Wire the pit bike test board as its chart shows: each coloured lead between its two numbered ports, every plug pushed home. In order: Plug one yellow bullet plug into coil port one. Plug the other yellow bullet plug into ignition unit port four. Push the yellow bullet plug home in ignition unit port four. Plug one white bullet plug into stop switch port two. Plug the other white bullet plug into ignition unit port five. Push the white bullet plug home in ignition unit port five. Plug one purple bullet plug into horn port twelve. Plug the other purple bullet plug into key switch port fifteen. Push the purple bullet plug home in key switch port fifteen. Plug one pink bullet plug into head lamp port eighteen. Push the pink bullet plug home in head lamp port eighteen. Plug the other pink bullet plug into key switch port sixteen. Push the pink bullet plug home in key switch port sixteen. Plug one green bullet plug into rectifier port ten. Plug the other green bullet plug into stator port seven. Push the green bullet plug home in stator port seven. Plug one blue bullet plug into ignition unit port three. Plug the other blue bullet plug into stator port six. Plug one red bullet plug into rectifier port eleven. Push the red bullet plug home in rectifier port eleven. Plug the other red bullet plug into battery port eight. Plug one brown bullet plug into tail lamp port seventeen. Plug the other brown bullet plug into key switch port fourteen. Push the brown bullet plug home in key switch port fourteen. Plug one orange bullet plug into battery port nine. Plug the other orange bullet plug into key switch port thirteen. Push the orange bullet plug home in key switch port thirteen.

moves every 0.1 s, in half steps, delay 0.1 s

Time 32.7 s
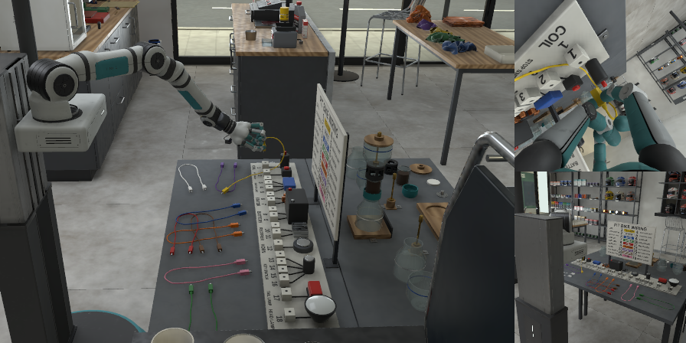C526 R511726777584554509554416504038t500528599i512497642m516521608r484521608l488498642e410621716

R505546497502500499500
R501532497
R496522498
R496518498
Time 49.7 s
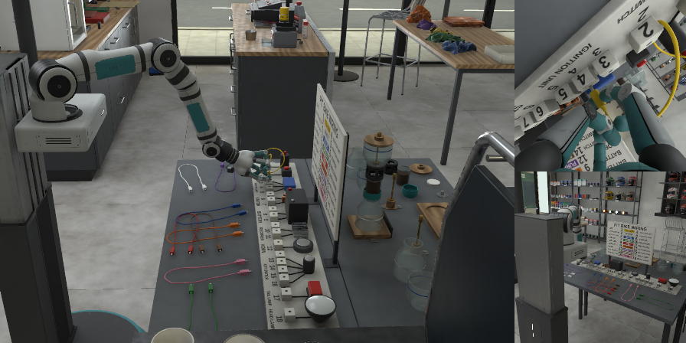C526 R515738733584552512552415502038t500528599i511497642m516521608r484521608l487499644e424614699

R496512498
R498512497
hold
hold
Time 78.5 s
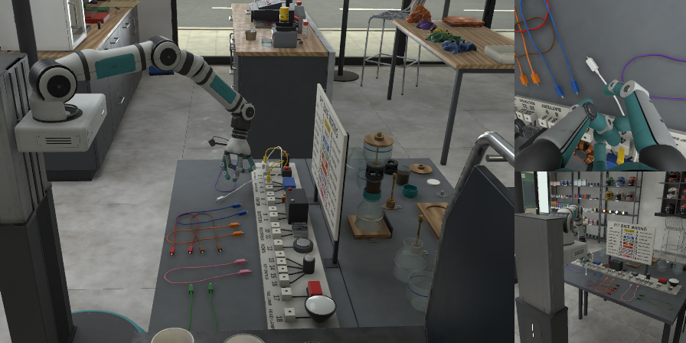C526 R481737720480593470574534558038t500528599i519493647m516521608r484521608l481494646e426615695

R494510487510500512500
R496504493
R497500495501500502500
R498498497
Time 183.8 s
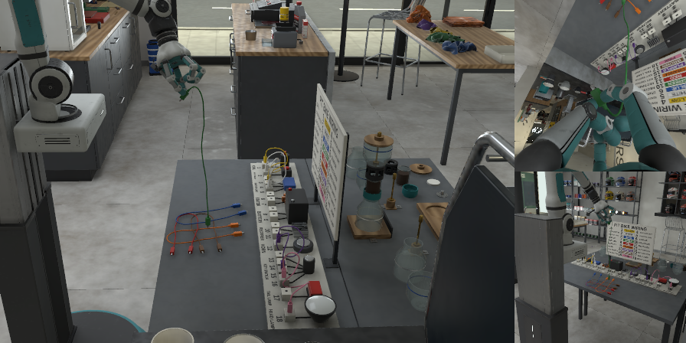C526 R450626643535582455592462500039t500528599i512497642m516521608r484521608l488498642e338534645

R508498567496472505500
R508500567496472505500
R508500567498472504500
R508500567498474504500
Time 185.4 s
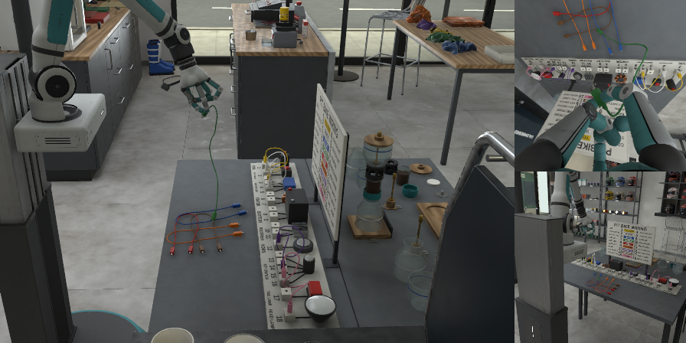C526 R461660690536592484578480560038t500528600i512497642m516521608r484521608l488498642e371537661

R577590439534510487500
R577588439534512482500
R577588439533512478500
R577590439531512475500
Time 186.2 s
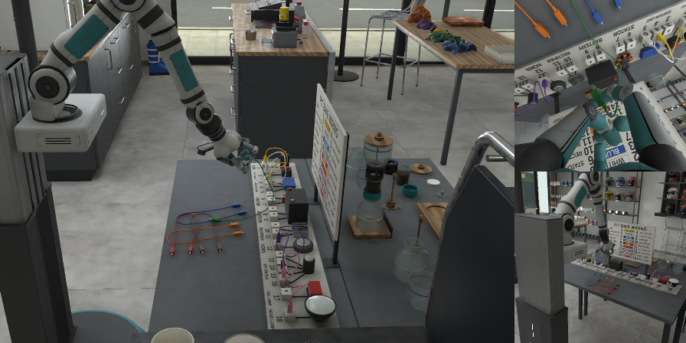C526 R496701668558579519573439530038t500528600i512497642m516521608r484521608l488498642e414560653

R565580450517506467500
R560572453513506470500
R548558461509504477500
R535542470504502485500
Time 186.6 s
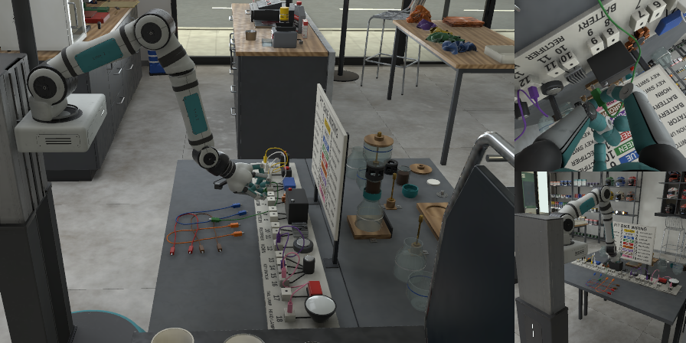C526 R512719658575561525558421517039t500528599i512497642m516521608r484521608l488498642e431585644

R521522481502502489500
R511510488
hold
R501500497
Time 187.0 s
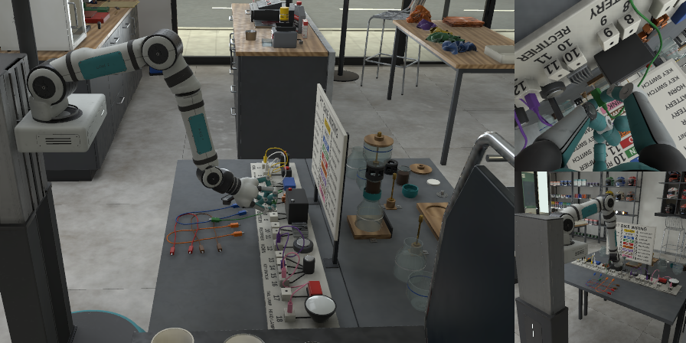C526 R517726653580554526552416515038t500528600i512497642m516521608r484521608l488498642e435595640

hold
hold
R497498499
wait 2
R498498497
hold
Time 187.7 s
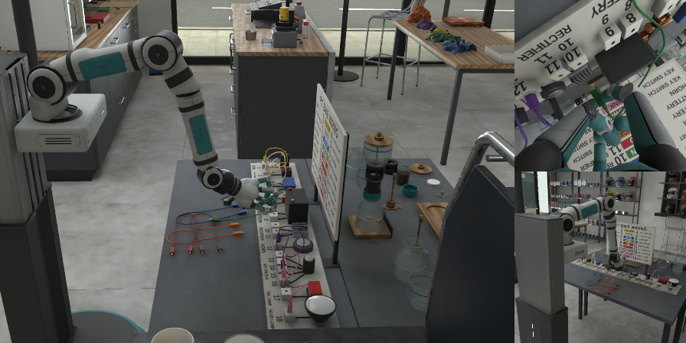C526 R518726653580554526552416515039t500528599i512497642m516521608r484521608l488498642e435595640

hold
R497498499
hold
R502510499502500499500
R506532498504500499500
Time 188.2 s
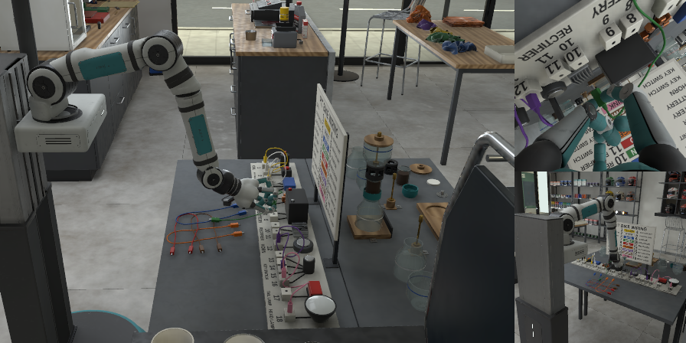C526 R518727653580554526552416515039t500528599i512497642m516521608r484521608l488498642e435597640

R506544498
R503538498503500501500
R499528498
R496522498
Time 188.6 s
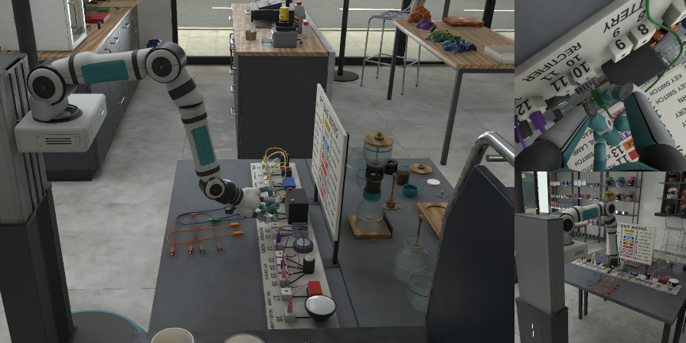C526 R519736653580554527552416513038t500528600i512497642m516521608r484521608l488498642e437605639

R497518499
R499514498
R497510499
R497512499
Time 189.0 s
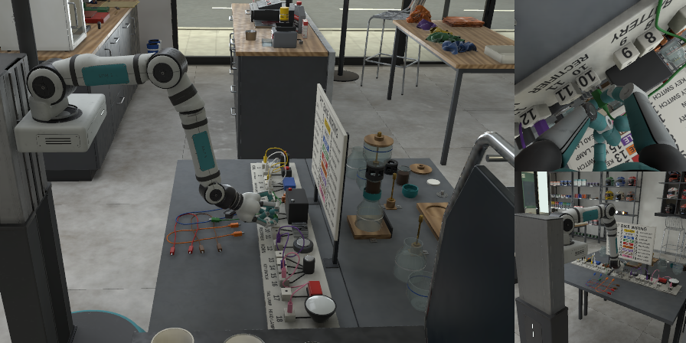C526 R519739653580553527552416512038t500528600i512499641m516521608r484521608l488500642e438608639

R497510499
R497508499
hold
hold
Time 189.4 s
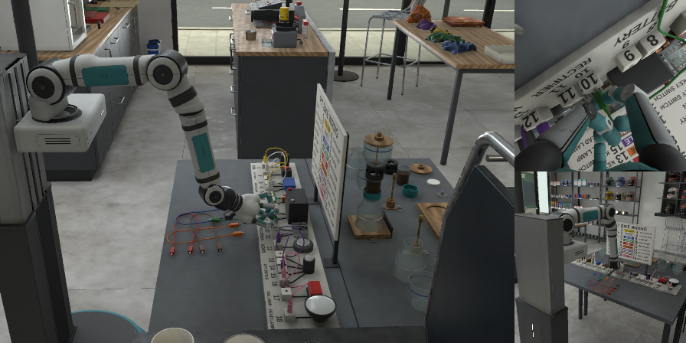C526 R519740653580553527552415512039t500528599i512501640m516521608r484521608l488501641e438609639

hold
R499504503
R498504504500502500500
R496508505500514500500
R497510507498526501500
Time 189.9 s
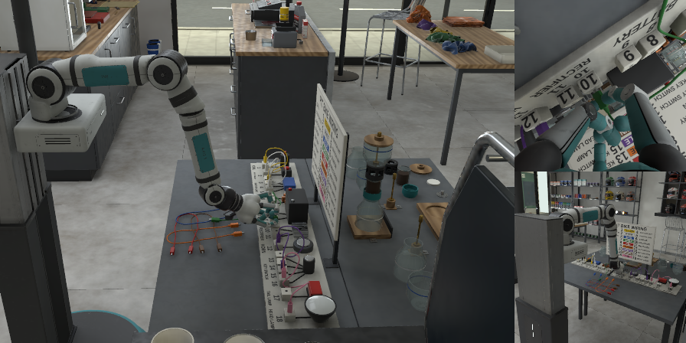C526 R519740653580553527552415512038t500528600i512500640m516521608r484521608l488502641e438609639

R497512507498532501500
R497512507501534502500
R496510505501536502500
R498508504498538501500
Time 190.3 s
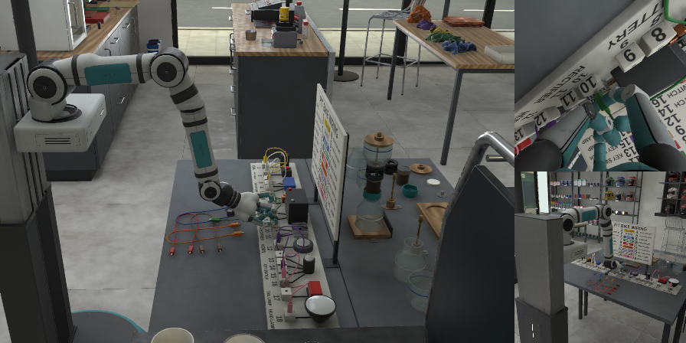C526 R519741654584553509553415500039t500528599i512502640m516521608r484521608l488504640e439609648

R499510506498536501500
R497510507499530503500
R496508501501512502500
R496506498500492500500
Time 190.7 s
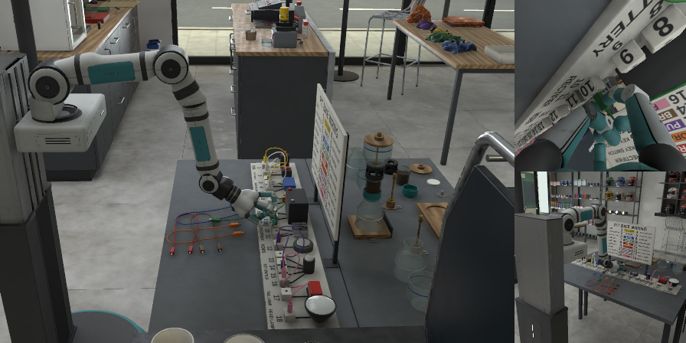C526 R519741654584553488552416487038t500528600i512501640m516521608r484521608l488504641e438610659

R496506493500474500500
R496506493499464503500
R497508492499462503500
R498508494500460500500
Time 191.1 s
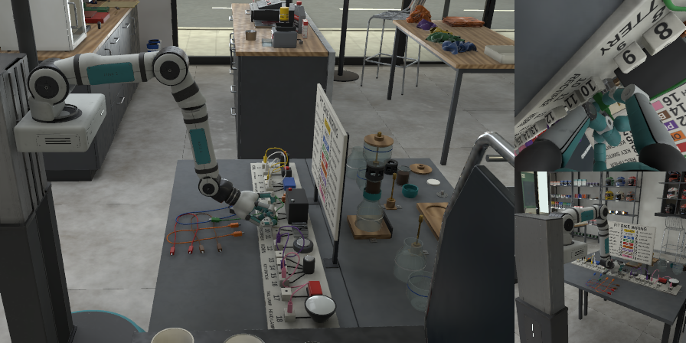C526 R519742654585553500553416496039t500528599i512502640m516521608r484521608l489504640e439610652

R498508494501460502500
R498510494501464502500i488495494
R496512498
R497512502501500502500
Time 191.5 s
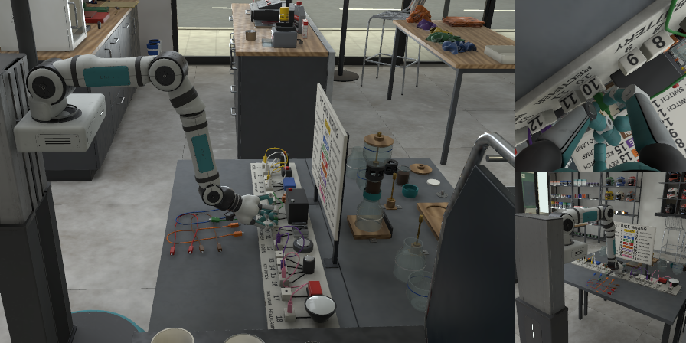C526 R519742653581553525552415511038t500528600i513503640m516521608r484521608l489503640e439612640

R496506505501516502500
R494500506499522503500
R496498505498524501500
R496496505500524500500
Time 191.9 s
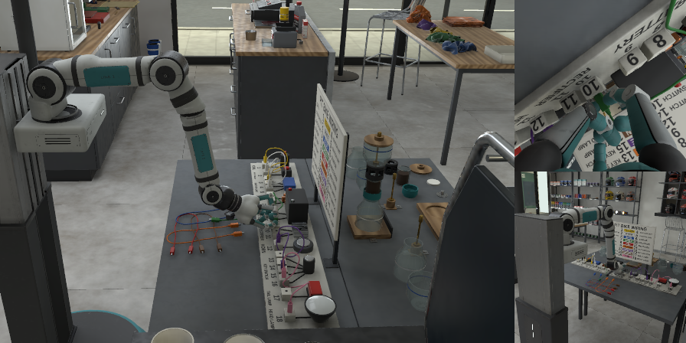C526 R519742653583553517553416506039t500528599i512502640m516521608r484521608l489503641e439611644

R495496503500516500500
hold
hold
R496500501
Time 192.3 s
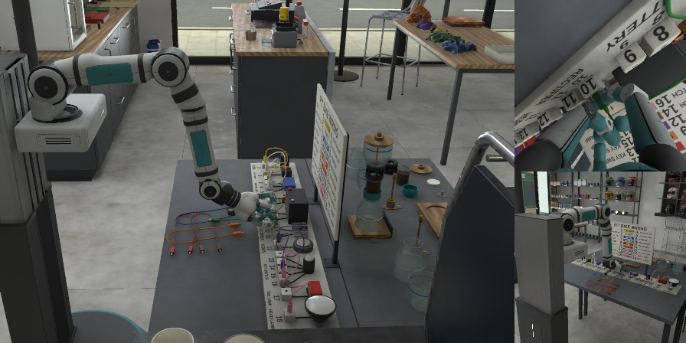C526 R519741653584553507553415500038t500528600i511500640m516521608r484521608l488501642e439610649

Ri506498500l494498500
Ri505497500l495497500
Ri505497500l495496500
Ri506497500l495496500
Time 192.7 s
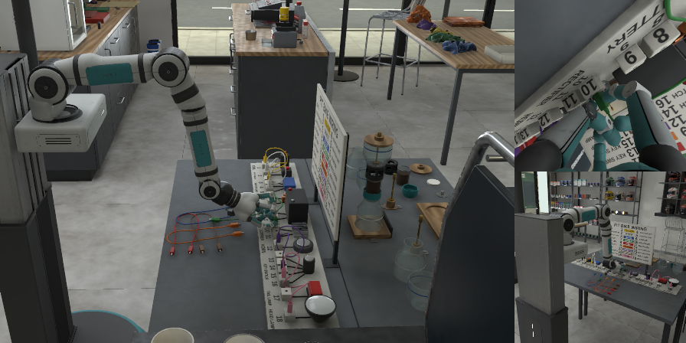C526 R519742654584554507554416500039t500528599i516497640m516521608r484521608l483498642e439610649

Ri507497504l494496502
Ri502498503l497497503
Ri497500502l502499502
Ri496500501l503500501
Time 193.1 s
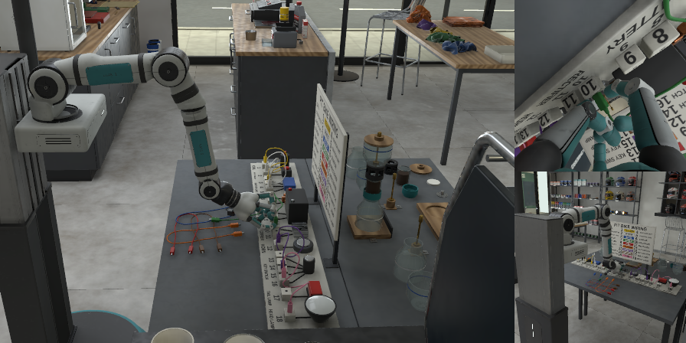C526 R519741654584554507554416500038t500528600i520495643m516521608r484521608l479494644e439610649

Ri498500502l502500502
Ri500499502l500499502
Ri502499503
Rl499498502
Rl498497502
Rl498496502
Rl497495502
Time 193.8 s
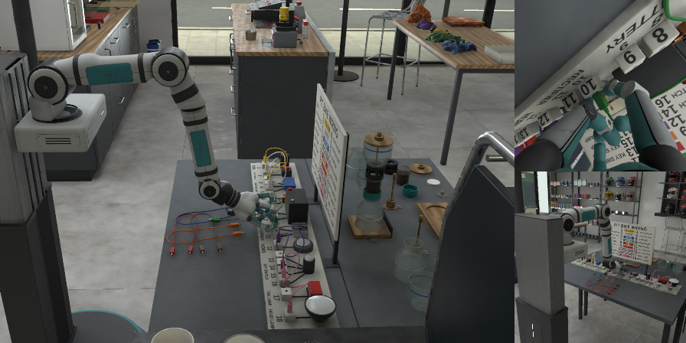C526 R519741654584553507554416500039t500528599i520494647m516521608r484521608l481495647e439609649

R492494498501500502500l496495502
R482486498501500504500l496494502
R467474498499500510500l497495501
R453460498499500520500l500500499
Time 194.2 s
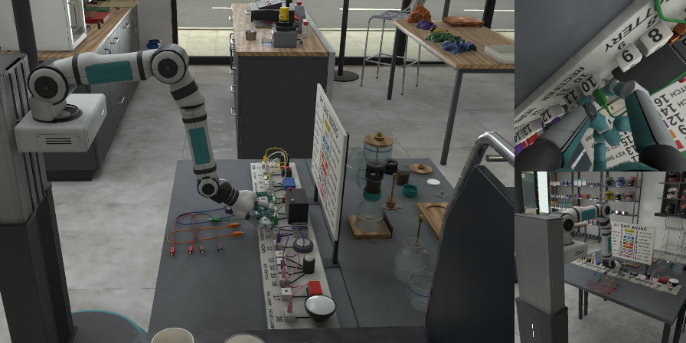C526 R516739654583556507556417500038t500528600i520494647m516521608r484521608l478490648e438607649

R449458503497498531500l502504498
R456464510495498539500
R465474516493496543500l502503499
R470482520492496546500
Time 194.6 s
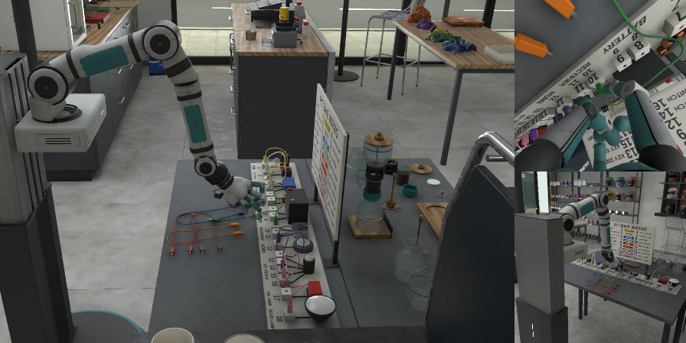C526 R505732655564577505576436504039t500528599i520494647m516521608r484521608l480493647e432587651

R473488520494496545500
R474490522493494543500
R474490519493494543500
R474494522495496544500
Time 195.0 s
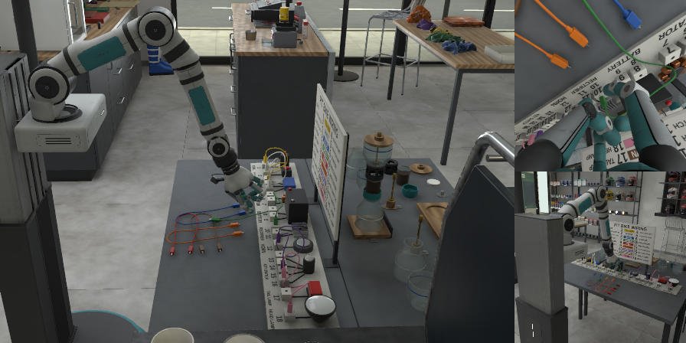C526 R499730659540592503591460510038t500528600i520494647m516521608r484521608l481494646e430582654

R476496521494496542500
R476498521493494543500
R476500521494494545500
R476502521494496545500
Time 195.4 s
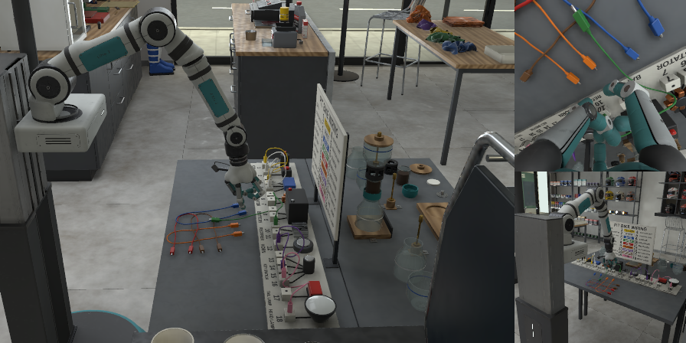C526 R493730664508600499599492515038t500528599i520494647m516521608r484521608l481494646e430583658

R474506522494496545500
R473512520494496545500
R474520519495496544500
R479526516498496540500
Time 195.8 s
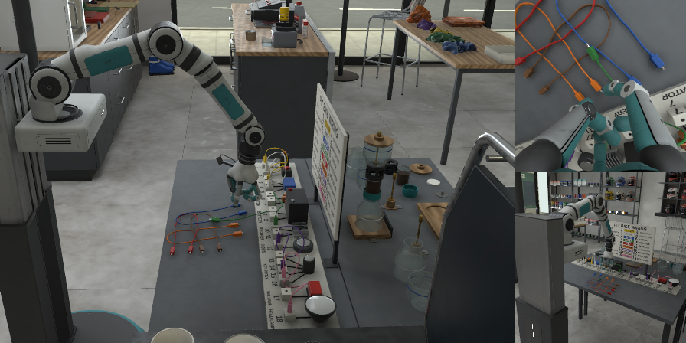C526 R487732669475597493595526517039t500528599i520494647m516521608r484521608l481494646e434594662

R482528512498498533500
R486524507498498526500
R489518505498498518500
R492512503499498510500
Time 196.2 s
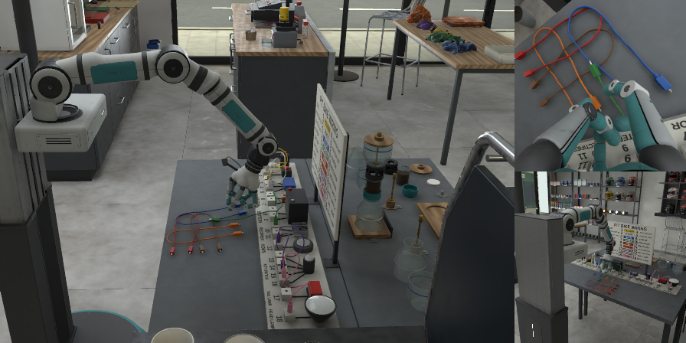C526 R483738672454588491586547518038t500528600i520494647m516521608r484521608l481494646e438611664

R496506501499500506500
hold
hold
hold
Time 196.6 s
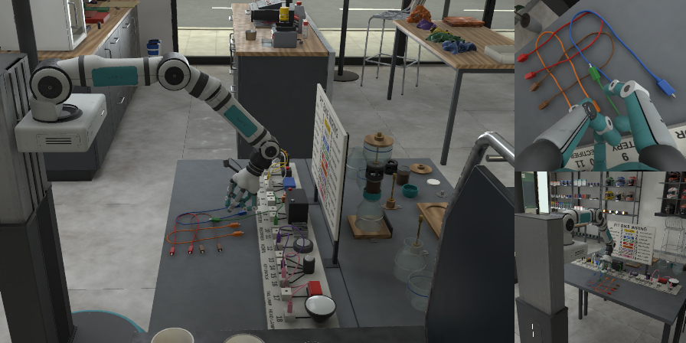C526 R482739672450586490584551518039t500528599i520494647m516521608r484521608l481494646e438617665

hold
hold
R498500497
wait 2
R499496498
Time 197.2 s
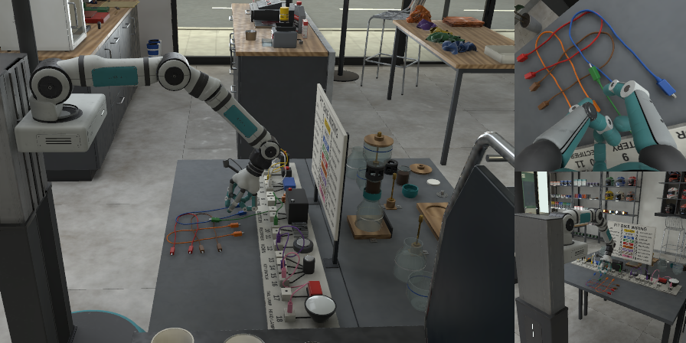C526 R482739672450586490584551518039t500528599i520494647m516521608r484521608l481494646e438617665

hold
R496500498
R487506494501502502500
R474514493499506506500
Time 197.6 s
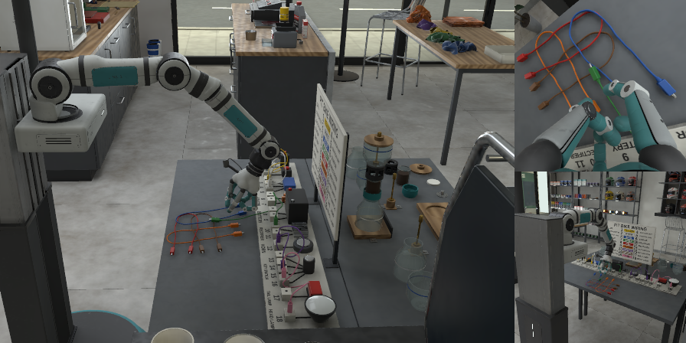C526 R482740672450586490584551518039t500528599i520494647m516521608r484521608l481494646e438617665

R463524491498510508500
R455534489498514511500
R463536491499512510500
R477534494
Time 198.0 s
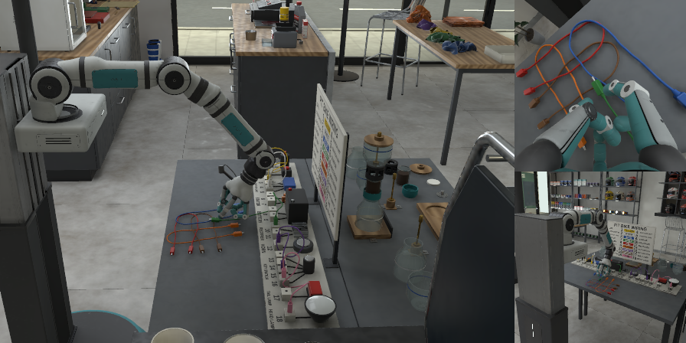C526 R473747670443582494581557509038t500528600i520494647m516521608r484521608l481494646e439622663

R488524496499502503500
R493514497
R492512498
hold
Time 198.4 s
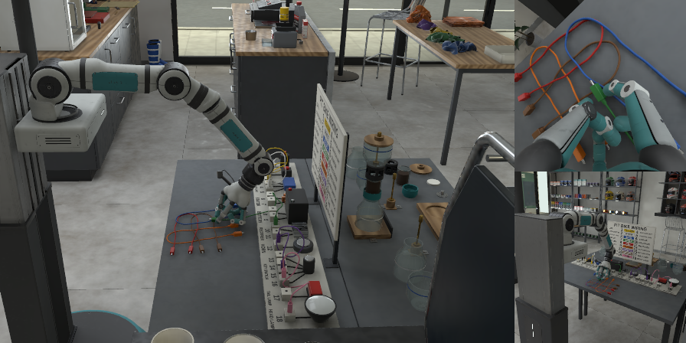C526 R473750670443582493582557508037t500528599i520494647m516521608r484519605l481494646e439625663

hold
hold
hold
R486514500503496505500
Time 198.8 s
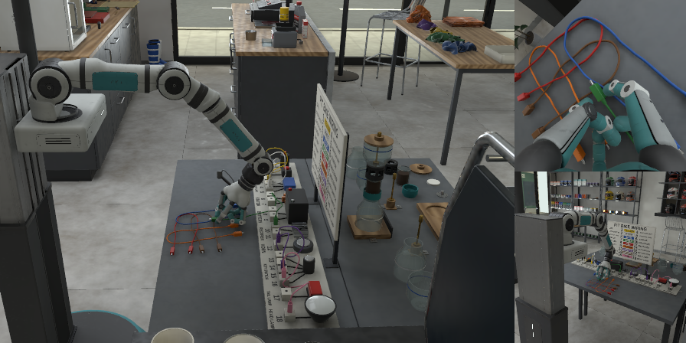C526 R473750670444582493582557508037t500528599i520494647m516521608r484519605l481494646e439624663

R484518501505492504500
R482516502503492505500
R483516499t500500501
hold
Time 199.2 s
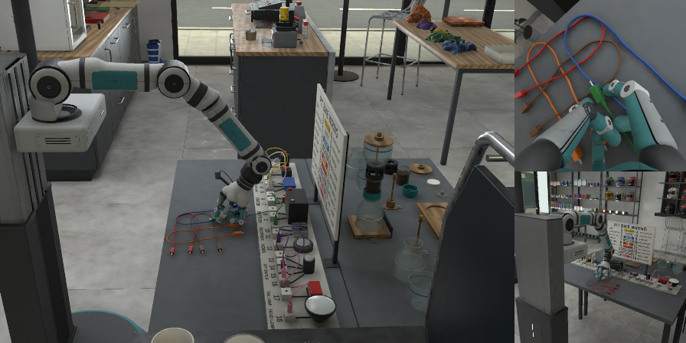C526 R472750670445583491582555512037t500528600i520494647m516521608r483517604l481494646e438623664

hold
hold
R484516498502498511500
R483518499
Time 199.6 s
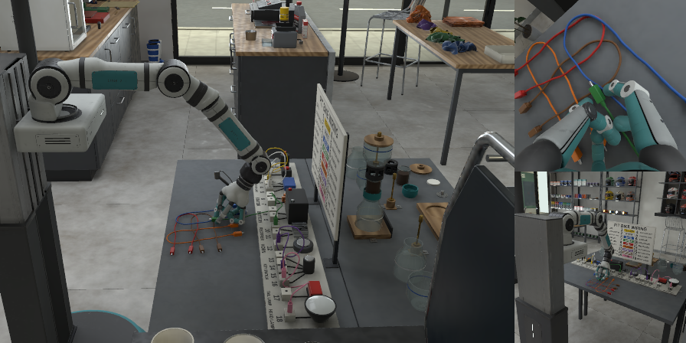C526 R472750670446584491583555513036t500528600i520494647m516521608r483517603l481494646e438623664

R483518499503498512500t500500499
hold
R484518498501498512500
Rt500500501
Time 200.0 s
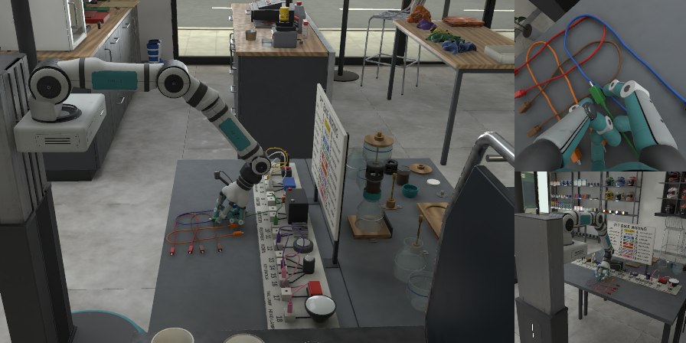C526 R472750670446583491582555514036t500528599i520494647m516521608r483517603l481494646e438623664

Rt500500501
Ri494502500l506502500
Ri488504493l512504493
Ri488504493l512504493
